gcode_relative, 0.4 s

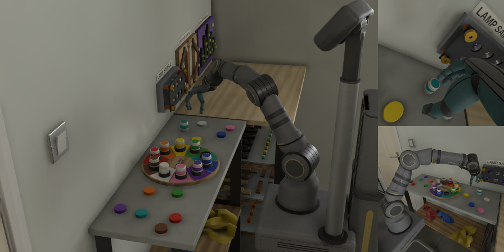R 501 -321 124, 7 12 -99, 91 -42 1, 50, tips 13 8 105, 18 70 106, 4 71 105. Base. Camera -4 1459 952, 26 -86 -44, -96 -27 -4

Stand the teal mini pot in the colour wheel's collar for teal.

G91 G1 X38.5 Y-37.8 Z-11.2 A1.9 B0.1 C-8.7 S50.3
